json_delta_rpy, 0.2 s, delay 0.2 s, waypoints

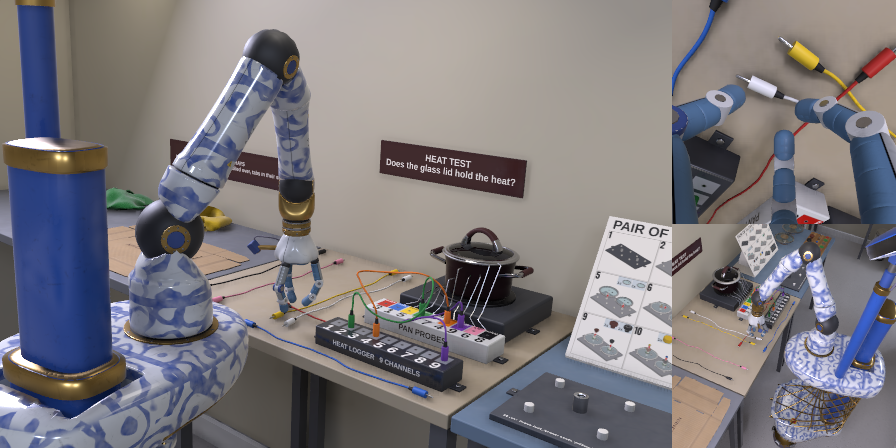R 416 -27 52, 4 0 -100, 100 -4 4, 37, tips 0 -42 147, 16 9 147, -16 10 146. Base. Camera -822 -814 590, 84 48 -24, 50 -87 4

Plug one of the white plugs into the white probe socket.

{"arm": {"position": {"x": 0.1, "y": 0.0, "z": -3.6}, "grip": 0.28, "thumb": {"thumb_x": 0.0, "thumb_y": -4.3, "thumb_z": -0.1}, "index": {"index_x": -0.1, "index_y": -0.2, "index_z": 0.0}, "middle": {"middle_x": -0.1, "middle_y": 0.2, "middle_z": 0.0}}, "base": {"forward": 0.1, "left": -0.3, "turn_left": 0.0}}
